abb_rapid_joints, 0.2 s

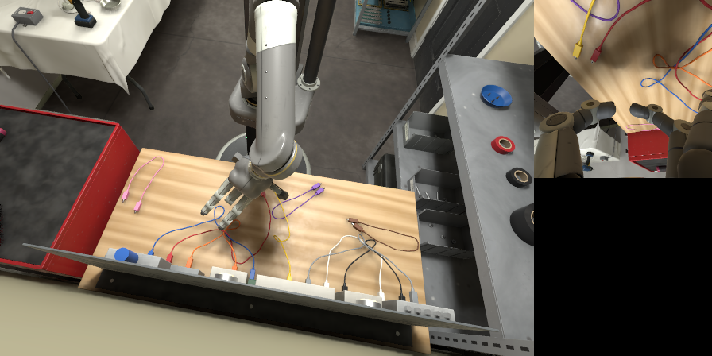R joints -33 9 -14 114 -40 83 21, 458 66 968, -9 -35 -93, 96 -29 2, 20, tips 0 -23 158, 30 125 157, 0 21 160, -30 124 157. Torso joints 645. Base. Camera 760 216 1666, -45 -11 -89, -30 95 3
MoveAbsJ [-33.5,9.5,-13.5,113.7,-40.1,83.0,20.7], vmax, fine, tool0;
g_MoveTo 20.4;
Set_thumb [0.0,-23.1,157.8];
Set_index [30.3,125.0,156.7];
Set_middle [0.0,20.6,160.0];
Set_ring [-30.3,124.4,157.4];
Set_torso [645.3];
Set_base [0.0,0.0,0.0];

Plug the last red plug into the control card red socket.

MoveAbsJ [-38.6,13.2,-17.9,110.6,-37.0,89.4,30.9], vmax, fine, tool0;
g_MoveTo 20.5;
Set_thumb [0.0,-23.0,157.9];
Set_index [30.3,124.9,156.8];
Set_middle [0.0,21.2,159.9];
Set_ring [-30.3,124.4,157.5];
